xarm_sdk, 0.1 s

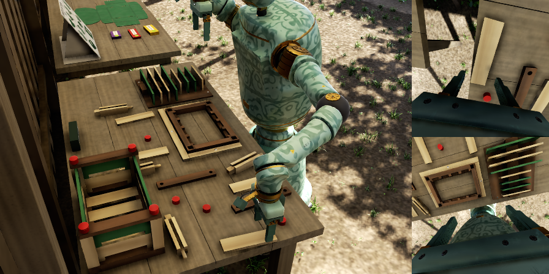R 345 -47 326, 0 0 -100, 0 -100 0, 110. L 423 676 43, 0 0 -100, -7 -100 0, 66. Base. Camera 819 1300 869, -28 -76 -59, -94 34 0
right.set_servo_cartesian([345.3, -47.2, 326.4, 180.0, 0.0, 0.0])
right.set_gripper_position(850)
left.set_servo_cartesian([422.9, 676.0, 43.3, 179.8, 0.3, -4.1])
left.set_gripper_position(512)
base.move(0.0, 0.0, 0.0)

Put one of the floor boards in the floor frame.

right.set_servo_cartesian([345.6, -47.2, 326.2, 180.0, 0.0, 0.0])
left.set_servo_cartesian([424.9, 674.6, 19.6, 179.8, 0.3, -4.1])
